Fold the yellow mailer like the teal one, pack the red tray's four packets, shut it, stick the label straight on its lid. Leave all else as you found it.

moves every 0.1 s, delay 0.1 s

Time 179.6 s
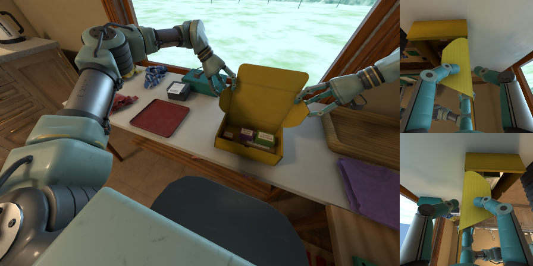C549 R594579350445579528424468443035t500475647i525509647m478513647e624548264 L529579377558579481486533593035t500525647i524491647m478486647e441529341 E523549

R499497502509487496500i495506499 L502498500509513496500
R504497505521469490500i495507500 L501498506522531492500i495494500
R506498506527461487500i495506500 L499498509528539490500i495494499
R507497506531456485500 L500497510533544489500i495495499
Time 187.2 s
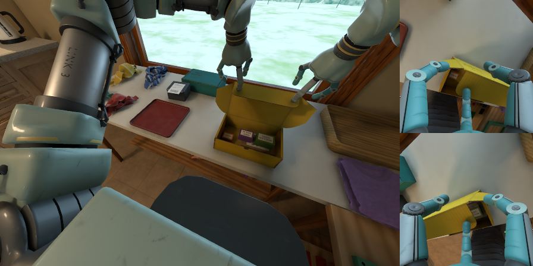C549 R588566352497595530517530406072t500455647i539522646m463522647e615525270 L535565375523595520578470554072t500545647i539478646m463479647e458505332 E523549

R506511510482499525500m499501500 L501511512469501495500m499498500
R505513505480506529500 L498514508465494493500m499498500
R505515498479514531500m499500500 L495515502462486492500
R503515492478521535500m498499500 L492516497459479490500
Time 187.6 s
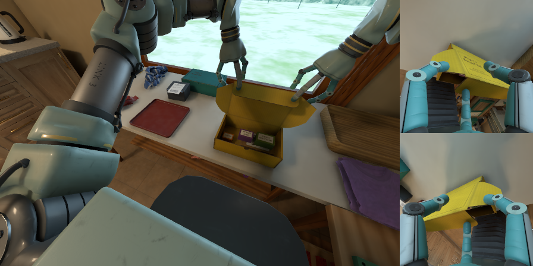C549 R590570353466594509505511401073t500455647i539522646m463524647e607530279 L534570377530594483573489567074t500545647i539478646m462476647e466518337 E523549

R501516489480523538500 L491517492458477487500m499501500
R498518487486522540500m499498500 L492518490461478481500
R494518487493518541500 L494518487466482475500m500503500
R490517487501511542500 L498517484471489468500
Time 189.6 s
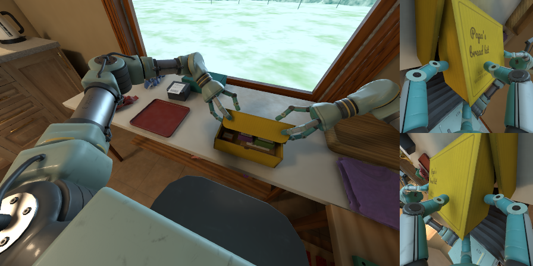C549 R577591332423563507517532407074t500455647i539524646m461522646e628563258 L528591352560563450578468554074t500545647i540477647m461479647e434545343 E523549

R487490485512494468500 L499490480532506514500m506501499
R482487489511489459500 L506488480537511521500
R481494496510494458500m502500500e489461520 L511494484537506524500
R483504500512505461500t500501500e488473519 L512504488536495520500t500499500m501500500
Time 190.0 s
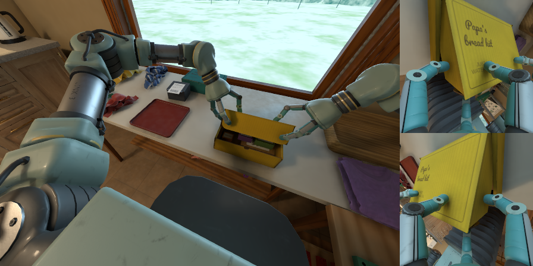C549 R572590328460591514540531414072t500454647i539524647m466522646e628552259 L529590346538591482589470533072t500546647i539476646m466478646e438527341 E523549

R485512500514515468500m499500501 L511512490533485513500m499500500
R487517500516521473500 L509517490530479508500
R489518499516519480500t500502500i496495499m498500501 L507518492525481503500m498500500
R492518497515513487500i495494499m498499500 L504518492520487499500i496506500m498501500e529482491
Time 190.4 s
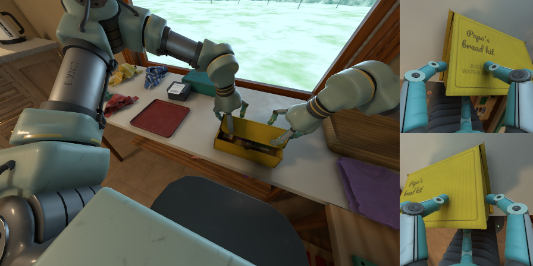C549 R570595329494593535531535412075t500455647i541526647m463523647e626548262 L531595345528594521584465541075t500546647i541475647m464477646e449512336 E523549

R494517495514506491500i495493499m498499500 L500517492516494496500i494507499
R495517494513502494500i494493499m498498500 L498517492514498495500m498501500
R497514495504500494500i493492499 L498514495507500501500t500498500i496504500m501502501e512507503
R500511498489500494500 L498510499496500512500t500495499i493504499m506504499e519507503
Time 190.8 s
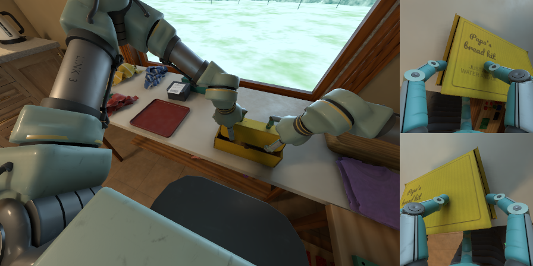C549 R569600327502589546531543415076t500455647i541525647m461524647e626550262 L531600343531589534582457538076t500546647i542476647m462477646e454510335 E523549

R501506500481500495500i492492499 L499506501490500516500t500490498i488506498m512507498
R501503501484500497500t500504499i495497499m505497499 L500503501491500513500t500489499i487508498m514509497
R499501500t500508499i493497499m511495498 Lt500495500i494505499m507504499
Rt500508499i493497499m511495498 Lm504504499
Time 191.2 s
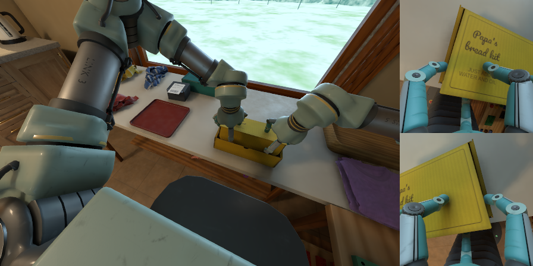C549 R570602327506595531533527410072t500456646i539523647m463522646e622547267 L530602343518595526587472541070t500543646i539475646m466479646e459511335 E523549

Rt500505500i496496499m506497499 Lt500497500
Rt500504500i497497500m503497500 Lt500498500i498504500m501502500
R499500498499500500500t500502500i499498500m501498500 L499501499499500501500t500499500i500503500m499501500
R499502493498500502500i499499500m500499500 L496503496496501500500t500500501m498500500
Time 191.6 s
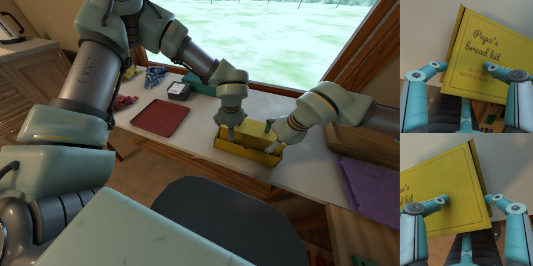C549 R569602327506595530533527409073t500456647i539523647m463522647e622546267 L530602343517595526587473541071t500544646i540476647m465478646e459511335 E523549

R498504489496499504500t500501500i500499500m500499500 L493504493494502500500i500501500
R498506488493497504500m500499500 L492506491492504503500
R498507490489495502500i499499500 L493507492491505507500i499500500m499500501
R500506493484494500500t500501500i499500500m498501500 L495507496489506511500t500500499m497499501
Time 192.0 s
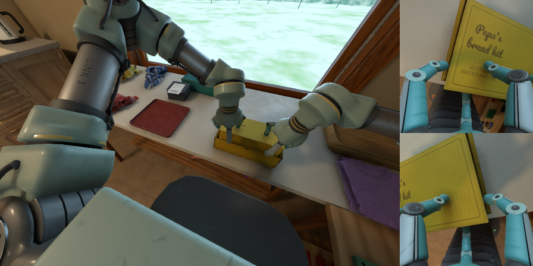C549 R569604323501598522535520409072t500455647i539522647m463521647e623548266 L528604340514598516590480539073t500545647i540477647m464479646e457513336 E523549

R500505497480493499500t500501500 L498506499487507515500i499501500
R500504500481494498500t500501500 L499505500488506515500m498499500
R500503500487496498500t500501500 L500503499
Rt500501500 L500501499497502505500
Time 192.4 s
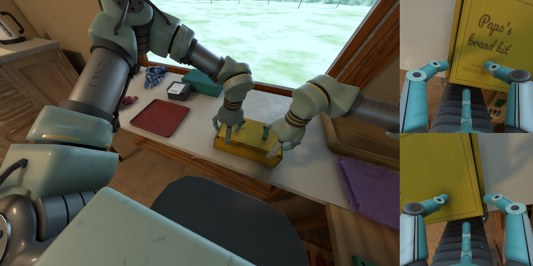C549 R569606322502600502541501409073t500455647i539523647m462522646e618545271 L527606340500600503594498535074t500545646i539477647m461478647e463515336 E523549

Rt500500499
Rt500501500 L499499498
Rt500501500 Lt500499500
Rt500500501
